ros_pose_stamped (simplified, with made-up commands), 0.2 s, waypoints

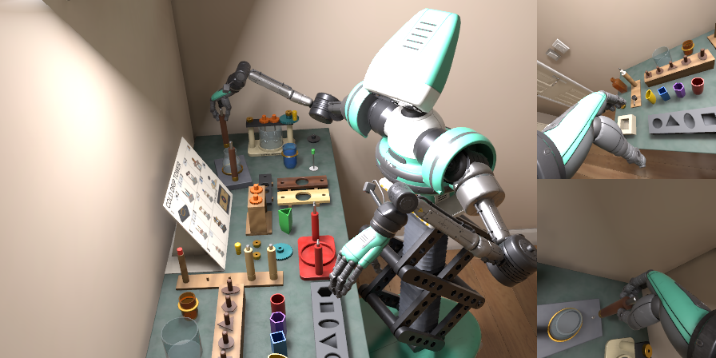R 402 -727 223, -1 0 -100, 66 -75 0, 17, tips 15 31 124, 24 63 125, 6 64 125, -10 42 56, -22 42 51. L 471 370 309, 0 0 -100, -100 0 0, 96, tips 15 12 123, 21 -106 124, 4 -106 125, -12 -107 122, -28 -104 102. Base. Camera 991 1209 1226, -31 -78 -54, -91 41 -8
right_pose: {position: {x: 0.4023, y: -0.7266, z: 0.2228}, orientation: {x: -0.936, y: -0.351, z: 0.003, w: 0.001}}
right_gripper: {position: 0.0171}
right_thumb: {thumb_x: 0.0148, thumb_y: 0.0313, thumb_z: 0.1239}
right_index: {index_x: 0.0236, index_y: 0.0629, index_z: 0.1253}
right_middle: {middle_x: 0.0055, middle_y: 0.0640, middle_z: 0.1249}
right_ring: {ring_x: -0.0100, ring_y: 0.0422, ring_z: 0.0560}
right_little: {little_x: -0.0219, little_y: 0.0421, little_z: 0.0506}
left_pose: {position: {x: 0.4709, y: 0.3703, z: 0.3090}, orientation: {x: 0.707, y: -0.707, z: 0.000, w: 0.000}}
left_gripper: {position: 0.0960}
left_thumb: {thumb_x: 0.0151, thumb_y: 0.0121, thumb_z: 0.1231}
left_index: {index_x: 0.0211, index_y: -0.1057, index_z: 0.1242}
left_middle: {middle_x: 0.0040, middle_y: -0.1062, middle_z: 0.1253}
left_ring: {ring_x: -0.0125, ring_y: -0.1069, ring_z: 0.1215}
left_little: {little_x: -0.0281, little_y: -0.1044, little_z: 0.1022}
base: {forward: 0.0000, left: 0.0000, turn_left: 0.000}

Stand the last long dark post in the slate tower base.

right_pose: {position: {x: 0.3986, y: -0.7271, z: 0.2021}, orientation: {x: -0.943, y: -0.332, z: 0.007, w: -0.001}}
right_gripper: {position: 0.0026}
right_thumb: {thumb_x: 0.0168, thumb_y: 0.0466, thumb_z: 0.1191}
right_index: {index_x: 0.0222, index_y: 0.0558, index_z: 0.1230}
right_middle: {middle_x: 0.0054, middle_y: 0.0555, middle_z: 0.1213}
right_ring: {ring_x: -0.0095, ring_y: 0.0410, ring_z: 0.0574}
right_little: {little_x: -0.0214, little_y: 0.0417, little_z: 0.0508}
left_pose: {position: {x: 0.4703, y: 0.3713, z: 0.3091}, orientation: {x: 0.707, y: -0.707, z: 0.000, w: 0.000}}
base: {forward: 0.0000, left: -0.0002, turn_left: 0.000}
